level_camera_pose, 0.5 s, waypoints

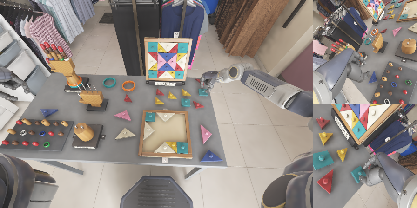R 273 575 514, 0 100 0, -43 0 90, 14, tips 15 26 125, 16 67 126, 6 44 74, -10 40 66, -21 40 59. L -514 397 323, 0 100 0, -60 0 -80, 14, tips 15 -27 124, 15 -68 125, 7 -44 74, -10 -40 66, -21 -39 59. Base. Head 2 55. Camera 618, 0 82 57, 100 0 0
R568644378500600500457500590014t500500500i500500500m500500500r500500500l500500500 L372599331500600500440500420014t500500500i500500500m500500500r500500500l500500500 B500500500 E500500

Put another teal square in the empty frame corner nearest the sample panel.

R568648378500600500457500590003t500508500i500490500 L371599331l500500499
